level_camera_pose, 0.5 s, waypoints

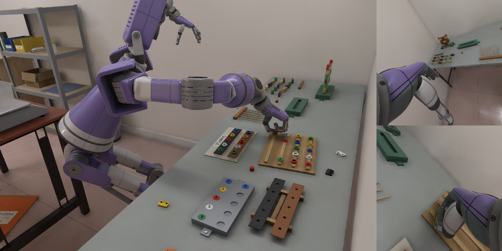R 316 522 974, 0 100 0, 99 0 -12, 0, tips 17 38 106, 19 52 108, 6 43 73, -10 40 65. L -15 232 1539, 0 100 0, -99 0 -13, 96, tips 15 12 123, 21 -106 124, 4 -106 125, -13 -107 122. Camera 541, -3 43 90, 100 6 0
R579631493500600500599500488000t500500500i500500500m500500500r500500500 L496558635500600500401500487096t500500500i500500500m500500500r500500500

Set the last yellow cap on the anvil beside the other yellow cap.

R579628493t500502499i500497499m500500496r500501496
